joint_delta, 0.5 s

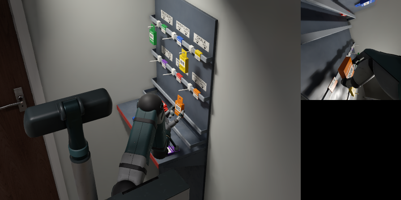R joints 47 50 117 -103 -113, 445 -474 236, 1 -83 55, 100 0 -3, 32, tips 15 15 124, 15 78 125, 6 45 63. Torso joints 603. Base. Camera -744 344 1287, 72 -40 -57, -50 -86 -3

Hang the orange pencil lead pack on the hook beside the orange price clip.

R512514484463463485t501514498i501486498m500500500 B500500500
